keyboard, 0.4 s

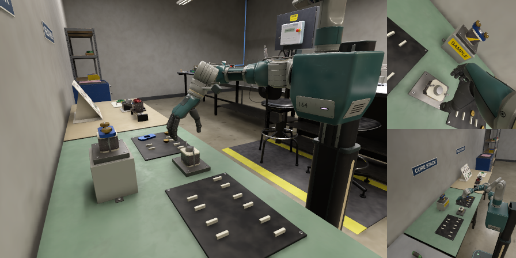R -32 259 755, 7 98 16, -90 13 -42, 80, tips 15 -1 124, 21 94 125, 4 94 126, -12 95 122, -28 96 107. Base. Camera 390, -1 31 95, 100 3 0

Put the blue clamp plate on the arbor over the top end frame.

> a6 r2 w11 e3 j2 x6 thumb 0 5 0 index 0 -5 0 middle 0 -4 -1 ring 0 -4 0 little -1 -4 2
